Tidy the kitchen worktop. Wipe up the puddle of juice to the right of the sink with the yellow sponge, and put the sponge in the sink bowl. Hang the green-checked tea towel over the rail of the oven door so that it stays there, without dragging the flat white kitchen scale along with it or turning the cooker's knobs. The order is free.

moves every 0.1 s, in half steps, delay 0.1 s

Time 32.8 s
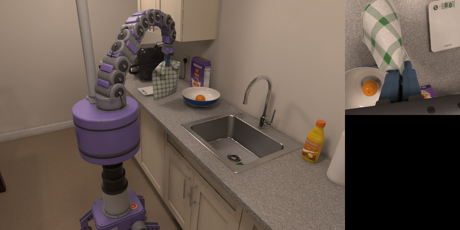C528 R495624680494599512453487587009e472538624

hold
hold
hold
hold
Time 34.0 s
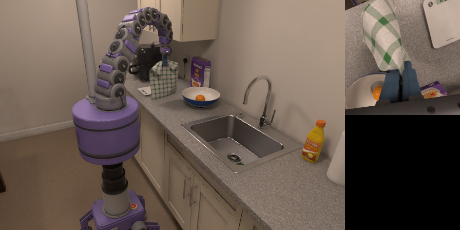C528 R490624679496599513472486595009e467536623

R470496491500536500500
R469498489501536502500
R468496487501538502500
R471494488500538500500
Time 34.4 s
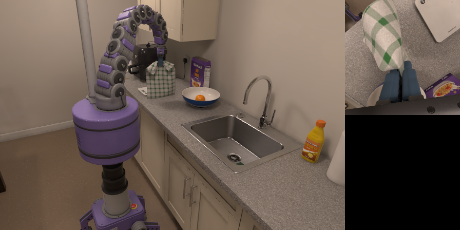C528 R484624678499599514495486599009e459533622

R470494491500536500500
R469498489500536500500
R468498487500536500500
R468496487498538501500
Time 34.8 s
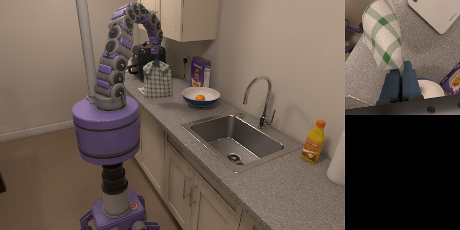C528 R477624676504599514526486595009e450532621

R469494489498538501500
R469496489500536500500
R468496487500536500500
R469496489500536500500
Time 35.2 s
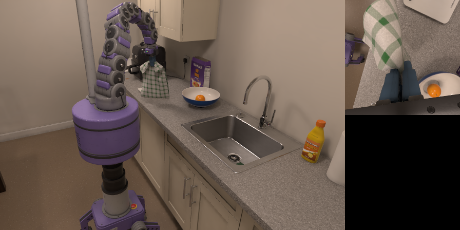C528 R470624674508599512551486585009e441531620

R469496489500536500500
R469496489500536500500
R468496487500538500500
R470496486500538500500
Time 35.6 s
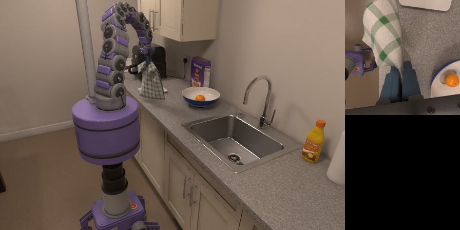C528 R464624672510599510570486570008e433532620

R471496488500536500500
R472498490500532500500
R477498491501526502500
R483496492501518502500
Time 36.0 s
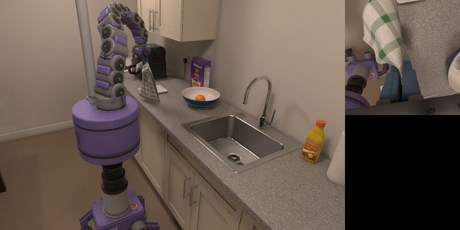C528 R457624670513599507587485546008e425533619

R488496493500512500500
hold
hold
hold
